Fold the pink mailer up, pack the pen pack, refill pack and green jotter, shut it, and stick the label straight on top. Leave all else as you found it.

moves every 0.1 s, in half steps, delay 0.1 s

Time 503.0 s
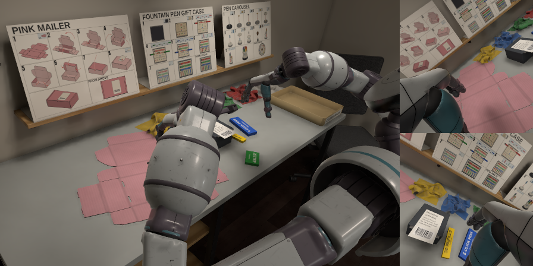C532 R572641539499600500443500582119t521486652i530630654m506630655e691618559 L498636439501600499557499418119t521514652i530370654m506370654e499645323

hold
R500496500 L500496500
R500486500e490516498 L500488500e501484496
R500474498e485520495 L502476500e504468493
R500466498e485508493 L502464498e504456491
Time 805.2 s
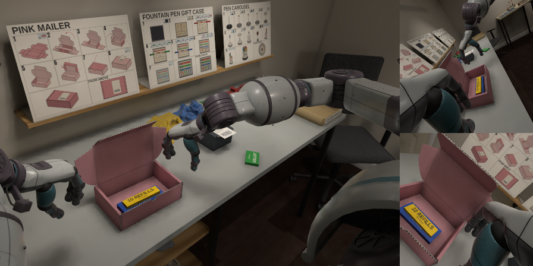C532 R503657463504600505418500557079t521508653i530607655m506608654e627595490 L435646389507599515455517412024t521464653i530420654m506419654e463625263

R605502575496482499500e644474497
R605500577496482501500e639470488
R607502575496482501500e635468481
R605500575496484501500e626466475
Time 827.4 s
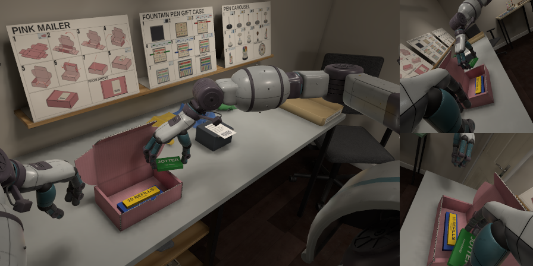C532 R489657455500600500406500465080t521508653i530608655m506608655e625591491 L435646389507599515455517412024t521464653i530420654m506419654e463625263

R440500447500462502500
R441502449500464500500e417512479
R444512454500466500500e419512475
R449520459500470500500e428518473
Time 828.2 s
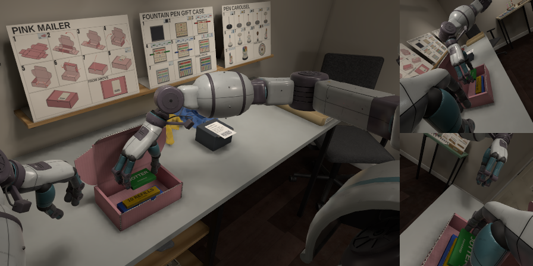C532 R471660439501600500427501431080t521508653i530608655m506608655e597596483 L435646389508599515455517412024t521464653i530420654m506419654e463625263

hold
hold
R495524505t500517499
R494546509
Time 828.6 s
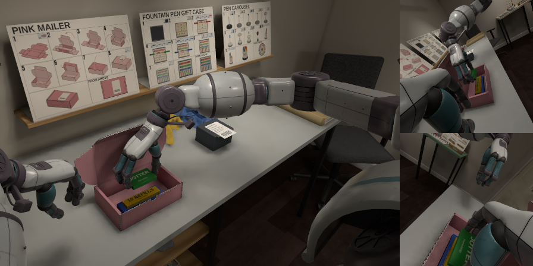C532 R470661440500600500427500432080t521508653i530608655m506608655e597597483 L435646389507599515455517412024t521464653i530420654m506419654e463625263

R496554507
R497546504e497518493
R500540500
R500534500
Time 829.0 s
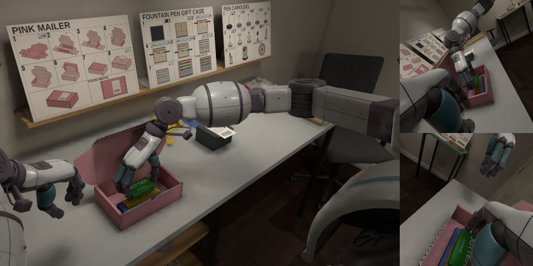C532 R470671441500600500427500432080t521508653i530608655m506608655e597602481 L435646389507599515455517412024t521464653i530420654m506419654e463625263

R500530498
R500522500
R500510502
hold
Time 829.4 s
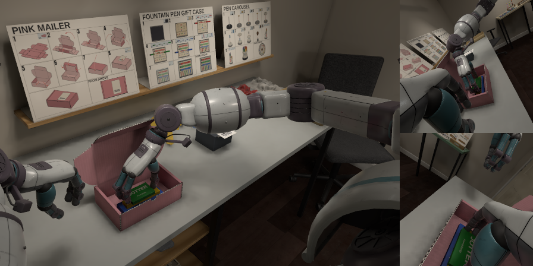C532 R470676441500600500427500432080t521508653i530608655m506608655e596605480 L435646389507599515455517412024t521464653i530420654m506419654e463625263

hold
Rt500513500i500492500m500495500
Rt500504500i500497500m500498500
Rt500499500i500501500m500501500
hold
Ri500501500m500501500
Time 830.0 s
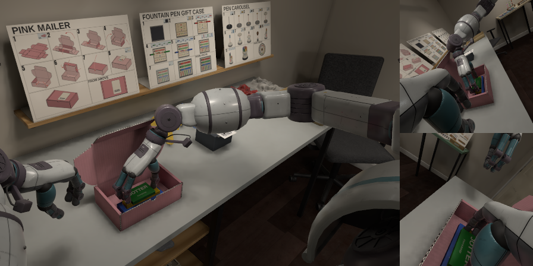C532 R470677441500600500427500432083t521506653i530609655m506609654e597605480 L435646389507599515455517412024t521464653i530420654m506419654e463625263

Rt500499500i500501500m500502500
Rt500498500i500503500m500504500
Rt500493500i500507500m500508500
Rt500492500i500508500m500511500
Rt500495500i500505500m500511500
Rm499508500
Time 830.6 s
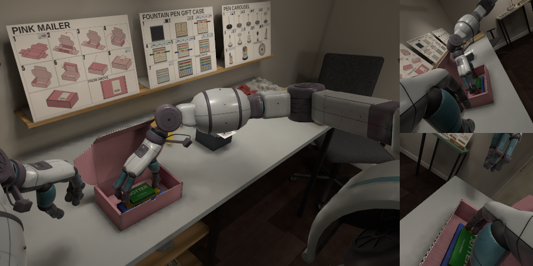C532 R470677441500600500427500432099t521498653i530617655m506617654e597605480 L435646389507599515455517412024t521464653i530420654m506419654e463625263

Rm500502500
Rm500497500
R500500500m500495500
hold
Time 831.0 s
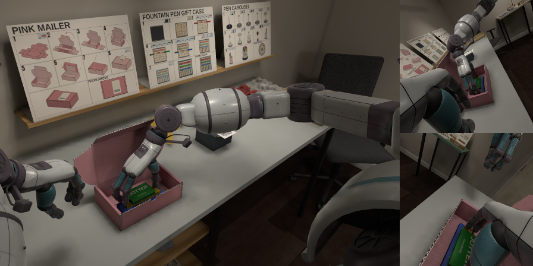C532 R470677441500600500427500432101t521498653i530618655m506620654e596605480 L435646389507599515455517412024t521464653i530420654m506419654e463625263

hold
hold
R500464498t500504500i500497500m500496500 L489504516514520509500t500502500i500498500m500498500
R504430499t500508500i500493500m500493500e505462513 L479506534530540521500
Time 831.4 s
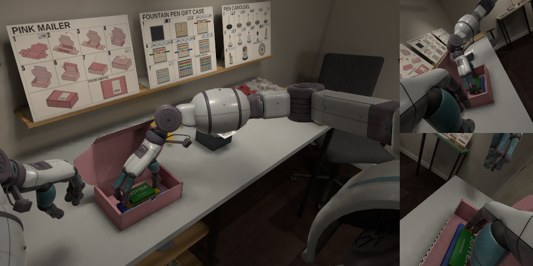C532 R470676440501600500427500432099t521498653i530618655m506618654e596605480 L435646389507598516454518413024t521464653i530420654m506419654e463625263

R513412507498498502500t500510500i500491500m500490500e516454520 L475508542534548523500
R527418518495498503500t500511500i500490500m500490500e534466521 L475510542534548523500
R549436547492498507500t500511500i500490500m500489500e564484526 L473510541534548523500
R571454570488496510500t500511500i500489500m500489500e591500525 L473508541534548525500
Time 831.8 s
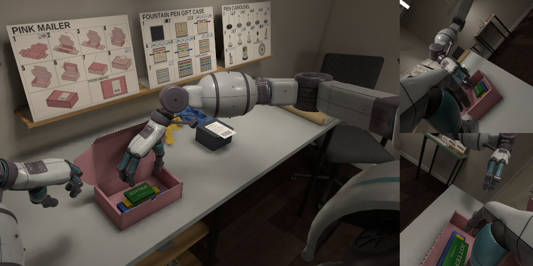C532 R474658443498600499428498431076t521510653i530606655m506606654e601597484 L429648399501591541423527442028t521466653i530418654m506417654e464631274

R584470585485494511500t500510500i500489500m500489500e604512522 L475510544534548525500
R586476589485492511500t500509500i500489500m500489500e603514515 L475510544534548525500
R586482589487492514500t500509500i500489500m500489500e596514510 L471512543534548525500
R579482590490488516500t500509500i500489500m500489500e589514504 L469510543534548525500
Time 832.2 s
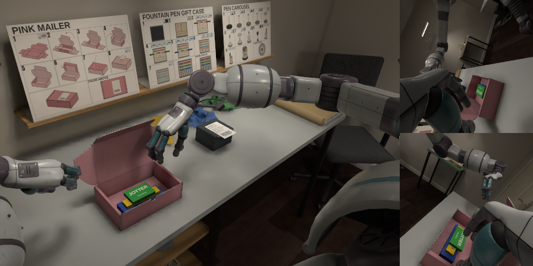C532 R491651461489599489432485428050t521522653i530592655m506592654e622598489 L424649409505577563404522482028t521466653i530418654m506417654e463634289

R560486584501478527500t500509500i500495500m500495500e568518498 L469510543532548525500
R538492573509468537500t500503500i500495500m500496500e542524494 L471510541530544523500
R516498561516464542500t500502499i500496499e522526492 L482506527517526516500
R500506549520464543500t500499500i500498500m500499500 L494506509505508507500
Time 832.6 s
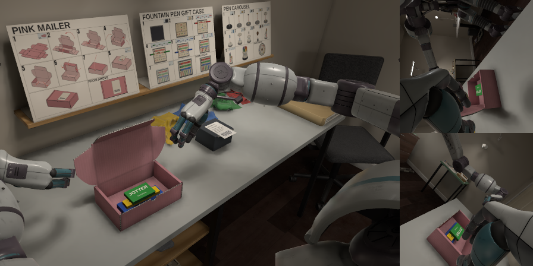C532 R502648480465593488456472415032t521530653i530583655m506583654e638603488 L418650419519561577402506520028t521466653i530418654m506417654e460628310

R490504537524464542500t500503500m500499500
R485506532524464542500t500504500i500498500
R483508533524464542500t500501500i500499500
R481510535524466542500t500501500e479522494 L500502502498500500500
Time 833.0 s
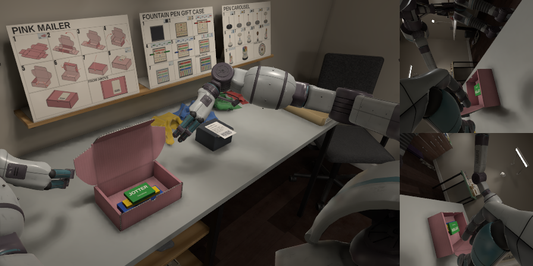C532 R499648486442581490485477404028t521533653i530581655m506582654e637609486 L418650419518561577402504520028t521466653i530418654m506417654e460628310

R481508535524466542500i500501500e477516493
R481506531522468539500 L500500500
R488504518516480524500
R497504505507494508500
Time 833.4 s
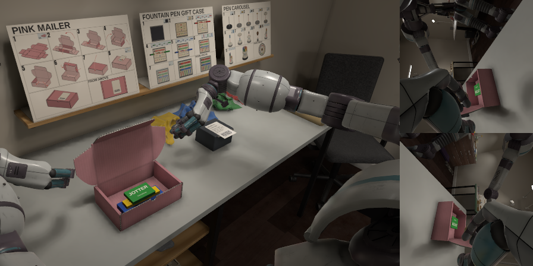C532 R494649493423562485514494401029t521533653i530582655m506582654e631614484 L418650419519562577402505520028t521466653i530418654m506417654e460627310

hold
R500500500
hold
hold
L498500500
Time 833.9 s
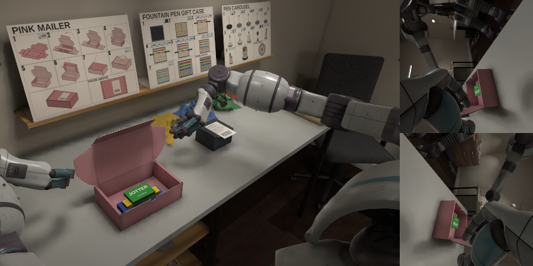C532 R494649493422561486514495401029t521533653i530582655m506582654e631614484 L418650419519562577402505520028t521466653i530418654m506417654e460627310

hold
hold
hold
R484500487 L515500515
R471500474 L528500530
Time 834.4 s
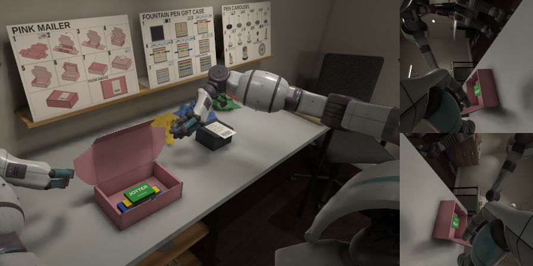C532 R494649493422562486514495401029t521533653i530582655m506582654e630614484 L418650419518562577402505520028t521466653i530418654m506417654e460628311

R464500468498500498500 L535502540
R463500472e474500499 L535500540498500498500
R463500470e474498499 L537500538
R469502473e478502496 L532500533
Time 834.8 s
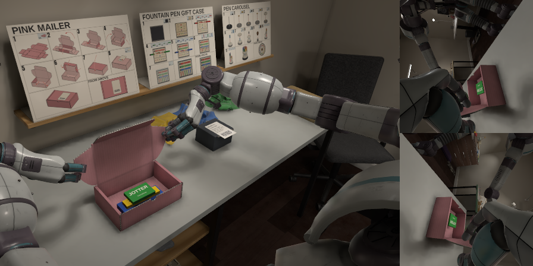C532 R486649487423562485514494401029t521533653i530582655m506582654e624615484 L425650428519562576402506520028t521466653i530418654m506417654e462630315

R479498481 L520498523
hold
hold
L500500498
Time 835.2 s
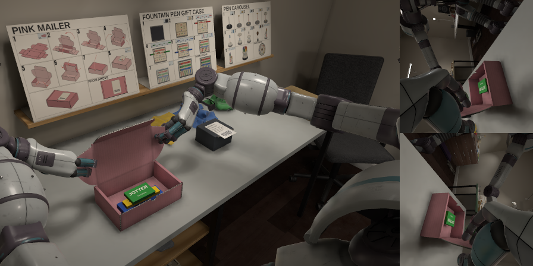C532 R482649483423562485514494401029t521533653i530582655m506582654e622615483 L429650432519562576402506520028t521466653i530418654m506417654e463631316

Rt500501500i500499500m500499500 Lt500498500m500502500
R502500498t500504500i500495500m500495500 L502500498t500495500i500503500m500505500
R503500495t500504500 L505500497m500505500
R503500495t500504500i500495500m500495500 L505500495t500496500i500503500m500505500
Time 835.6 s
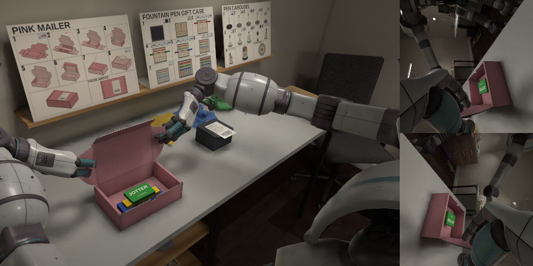C532 R482649483423562485514494401026t522534653i530580655m506581654e622615483 L429650431519562576402506520025t521464653i530419654m506419655e463631316

R503500495t500504500i500495500m500502500 L505498495t500496500i500503500m500505500
R503500495t500504500i500495500 L505498497t500501500i500503500m500505500
R503500495t500504500i500495500m500503500 L507500497i500503500m500505500
R503500495t500504500i500495500 L507500497i500503501m500501500
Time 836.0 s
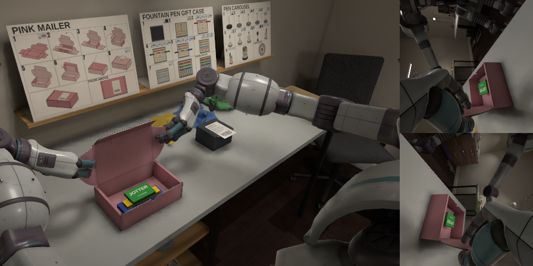C532 R483649482423562486514494401017t522540653i530574655m506579654e624615483 L430650430519562576402506520016t521461653i530423654m506426655e463632314

R504500493t500499500i500495500 L505500497i500503501m500499500
R504498493i500494500 L505500495i500505500
R503498495t500501500i500499500 L507500495i500507500
Rt500507498i500497498m500498499 Li500506500
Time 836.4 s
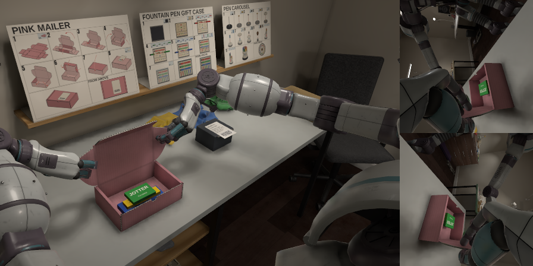C532 R484649481423562486514494401013t522540653i530568655m506580654e625616483 L432650430519562576402506520016t521463653i530427655m506426655e463633313

Rt501514497i500494497m500496499 Li500506500
Rt501514496i500493497m500495499 Lt501495499i500503498m500502499
Rt501510497 Lt501488497i500506497m500505498
Rt501509497i499491496m500497499 Lt502483496i500508496m500507498
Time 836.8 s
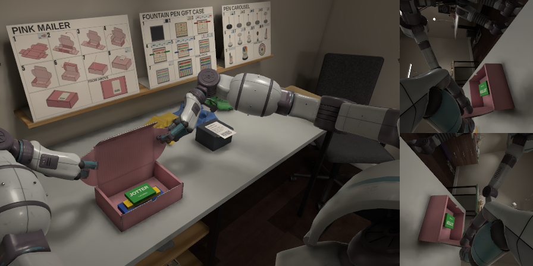C532 R484649480423562485514494401005t522547652i530567654m506577654e625616483 L432650429519562576402506520010t521461653i530435654m506427654e464633312

R500500500500502500500t501510497i499490496m500497499 Lm500507497
L500498500t501489497i499507497m501507497
Lt500489497i499508497m501508497
R500500500500500500500t501511496i500490496
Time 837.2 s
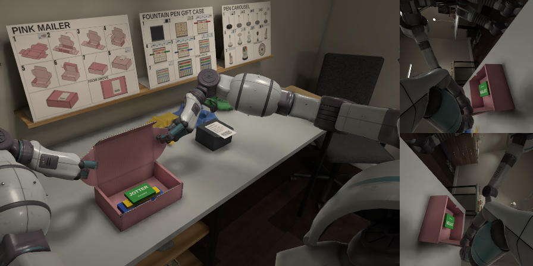C532 R484649480423562486514494401004t522547652i530566654m506576653e625616483 L432650429519562576402506520003t522456652i530437653m506428654e464633312

hold
Rt501512496i499489496m500498499 Lt501488496i500508497
hold
R502500492502508500500 L507498497500492502500
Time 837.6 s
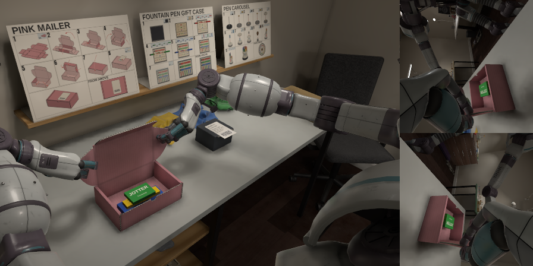C532 R484649480423562485514494401003t522547652i530566654m506575653e625616483 L432650429519562576402506520002t522456652i530438653m506430654e464633313

R504500482502524500500 L517498495500476502500
R508498473504536501500e566496506 L526498491502466502500
R507498469504538501500 L529498490502462502500
R503498468504538501500 L528498494501460504500
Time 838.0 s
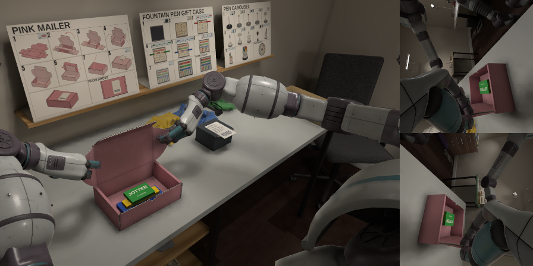C532 R485649478422563502495496400002t521547652i529565654m506574652e637615484 L435650428504563578400504502001t522457652i530439653m506432653e467640300

R498502471504538501500 L529500500504462503500e522532431
R497502473504538503500 L528502504504462503500t501486496m500502499
R498502471504538503500 L526502503504462503500
R496502471504536503500 L526498503504464503500
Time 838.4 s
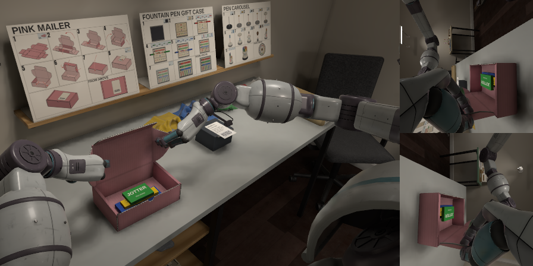C532 R485649473426562526466499406002t521547652i529565654m506573652e644611486 L440650428479562575404501473000t522456652i530438653m506434652e472646286

R495502474504532503500 L524500503504468503500
R493502474504530503500 L522502504504470503500
R489502473504530503500e492552480 L521504506504468503500t500487496i499509496
R489502473503532505500e485584464 L523502509505468503500
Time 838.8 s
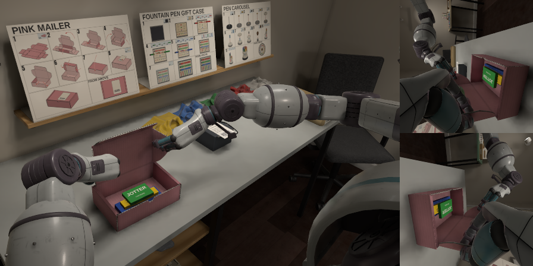C532 R484649470433561542447500415002t521547652i529565654m506573652e645611486 L443650428462561570412500452000t522456652i530438653m506434652e475649281

R489506475505536507500 L525504507507466506500
R489508473509536508500 L527508506509466506500
R496514471514532513500 L528514502514470509500
R502520470517526518500 L527520495518476514500
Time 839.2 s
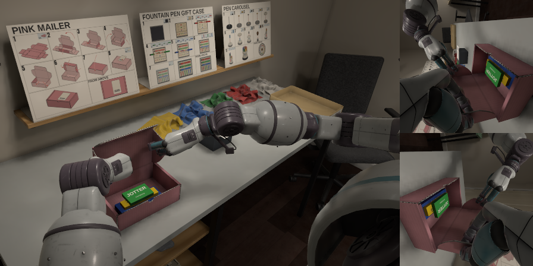C532 R483650465443557560427500431002t521547652i529565654m506573652e641629478 L447651429444556560427500432000t522456652i530438653m506434652e482656278

R512530470522514521500 L528528485522486521500
R520536472528504524500 L527536479525496526500
R524544474529498526500 L524544474527502528500
R521550478529498526500 L519548477526504530500
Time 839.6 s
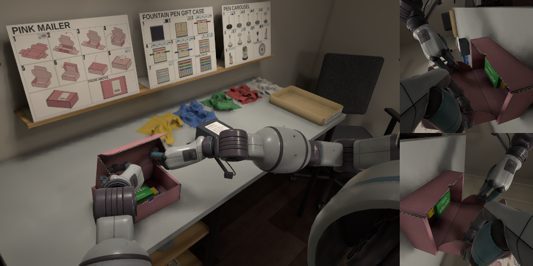C532 R486654460444539573420498440002t520547652i529565654m506573652e645647465 L453655426431538561435503424000t522456652i530437653m506434652e497666270

R519554479531498527500 L515550479526502530500
R516554481530498525500 L512552480527502528500
R511542488521498517500 L507538487519502518500
hold
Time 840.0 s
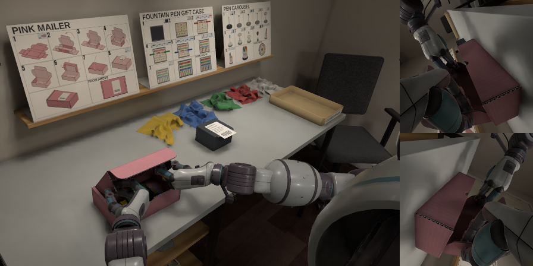C532 R490663456438509578422495438002t519547652i529565654m506573652e658666441 L456665421427508568432505426000t522455652i530437653m506434652e503664255

hold
R500508498t505512496i500491496 Lt500489496m500501500
hold
L500502500
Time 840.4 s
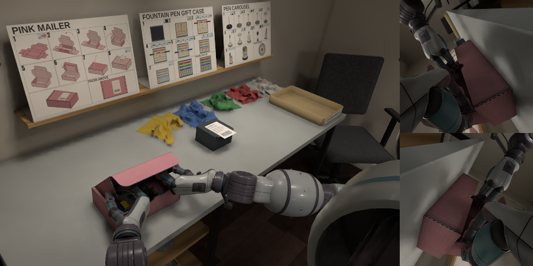C532 R491664456437506578422495437002t519547652i529565654m506573652e658667440 L456665421427506568432505427000t522455652i530437653m506435652e503664254

Lt500491498i500507497
Lt500497499i500502499
Lt500501500i500499500m500499500
hold
Li500499500m500498500
Lt500500499i500499500m500498500
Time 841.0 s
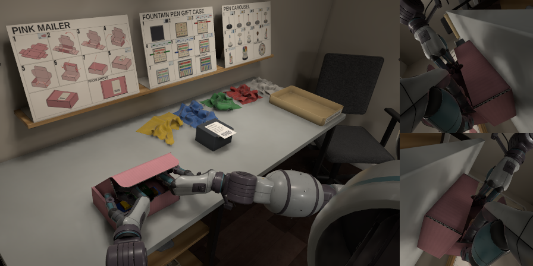C532 R491664456437506578422495437002t520547652i529565654m506573652e658667440 L456665421427506568432505427003t522458653i530436653m506434652e503664254

Lt500502500i500497500m500496500
Lt500503500i500496500m500496500
hold
hold
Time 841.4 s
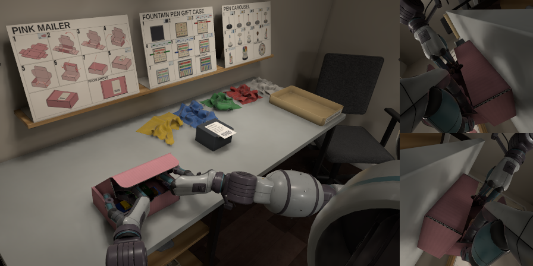C532 R491664456437506578422495438002t520547652i529565654m506573652e658667440 L456665421427506568432505427010t522462653i530433653m506430652e503664254

hold
Lt500499499
hold
Lt499498499
Lt499497499
L503500495t499500500i500495501m500495501
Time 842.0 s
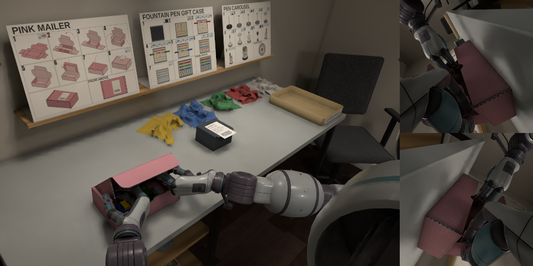C532 R491664456437506578422495438002t520547652i529565654m506573652e658667440 L456665421427506568432505427012t522463652i530432653m506429652e503664255

L519498469500502502500t499505501i500488501m500490502
L539496441t500511501i500485501m500487502
Rt505511497i500490496 L563492421500502498500t500513500i500486500m500488501
L578486418501500494500t500507500i500491500m500492500
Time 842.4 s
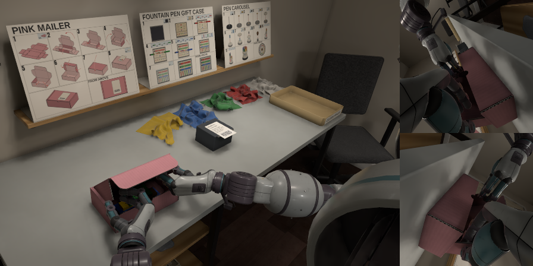C532 R490664456437506578422495437002t520547652i529565654m506573652e658667440 L465665410428506569431505428035t521472653i530416654m506416654e508661243

L565472444504490480500t500501500
L544460474507482465500e643578521
L528454494509476457500t500498500e643586560
L518450504510472453500e632580591
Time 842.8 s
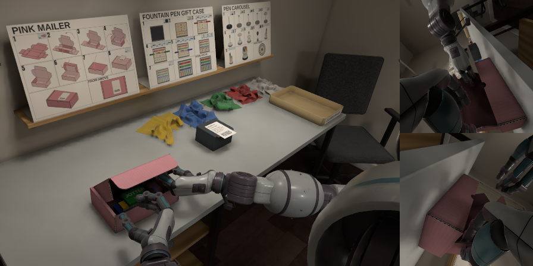C532 R490664455437506578422495437001t521548652i529566654m506573652e658668440 L476657402424521562442522421041t521473653i530412654m506412654e534673243

L512446511511470449500e614572611
L512444513511468445500e591560623
L511442515510466443500e565548630
L510440519510466443500e534534634
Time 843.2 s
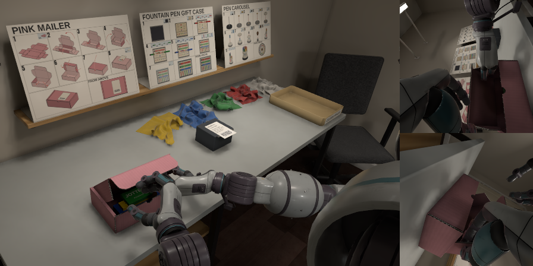C532 R490664455437506578422495437001t521548652i529566654m506573652e658668440 L478646403425547547476546414040t521473653i530412654m506412654e553686267

L507442524512468443500e503524635
L503448533512468443500e475514638
L499454545512468443500e450502641
L493460564512468443500e433490645
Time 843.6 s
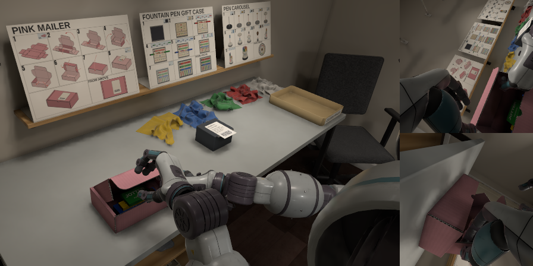C532 R490664455437506578422495438001t521548652i529566654m506573652e658668440 L480636410442573536518554418040t521473653i530412654m506412654e549689296

L489468582510468443500e423476643
L484474597510468443500e419462636
L485490593510474451500e422462600
L490524557506484471500e433480517
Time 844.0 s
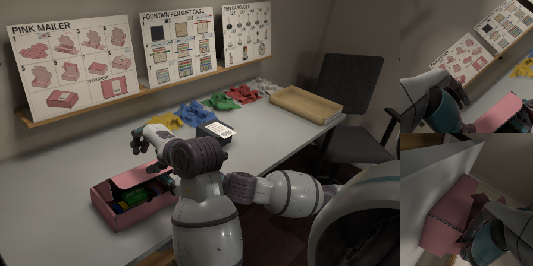C532 R490664455437506578422495438001t521548652i529566654m506573652e658668439 L478632429468590531557544431040t521473653i530412654m506412654e532682324

L496550520e445496448
L498558500502500498500e457500424
L500550498e469500432
L500530500e483498462
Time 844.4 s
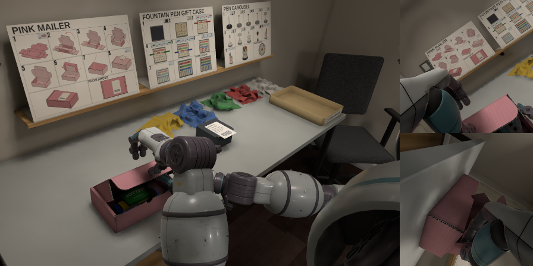C532 R490664455437506578422495438002t521548652i529565654m506573652e658668440 L478641431471591531561542433040t521472653i530412654m506412654e524682316

hold
Ri500489496m500499500 Lt501501501
hold
Rt503507498i500492497
